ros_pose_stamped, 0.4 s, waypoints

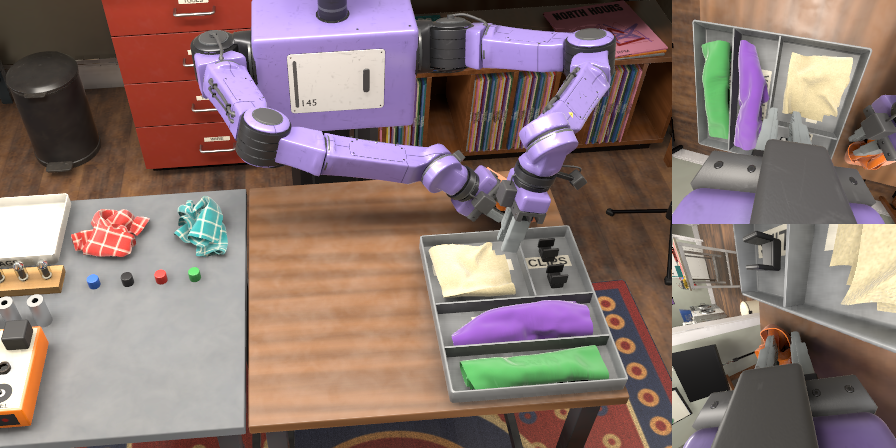R 363 332 26, 2 77 -64, 23 -63 -74, 22. L 539 273 142, 17 -22 -96, -99 0 -17, 19. Base. Camera 1461 -80 1177, -69 4 -72, 8 100 -2
right_pose: {position: {x: 0.3628, y: 0.3325, z: 0.0260}, orientation: {x: -0.900, y: -0.101, z: -0.060, w: 0.420}}
right_gripper: {position: 0.0217}
left_pose: {position: {x: 0.5388, y: 0.2726, z: 0.1418}, orientation: {x: 0.693, y: -0.707, z: 0.139, w: 0.018}}
left_gripper: {position: 0.0194}
base: {forward: 0.0000, left: 0.0000, turn_left: 0.000}

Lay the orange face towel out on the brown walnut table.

right_pose: {position: {x: 0.3634, y: 0.3330, z: 0.0260}, orientation: {x: -0.900, y: -0.101, z: -0.060, w: 0.420}}
right_gripper: {position: 0.0187}
left_pose: {position: {x: 0.5388, y: 0.2725, z: 0.1418}, orientation: {x: 0.693, y: -0.707, z: 0.139, w: 0.018}}
base: {forward: 0.0001, left: 0.0000, turn_left: 0.000}
